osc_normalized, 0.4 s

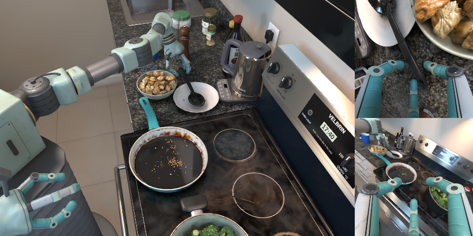R 371 15 292, 28 90 -32, 93 -34 -16, 60, tips 0 -38 146, 33 19 147, -33 19 147. L 201 831 29, 44 0 -90, -62 -72 -31, 48, tips 0 32 146, 28 -16 146, -27 -16 146. Camera 761 -149 870, -36 60 -72, 86 51 -1

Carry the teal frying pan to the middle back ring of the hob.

[0.099, 0.029, -0.005, -0.009, 0.131, 0.014, 0.16, 0.000, 0.000, 0.000, 0.000, 0.000, 0.000, 0.000, 0.000, 0.000, -0.002, 0.002, 0.004, 0.000, 0.000, 0.000, 0.33, 0.000, 0.000, 0.000, 0.000, 0.000, 0.000, 0.000, 0.000, 0.000]
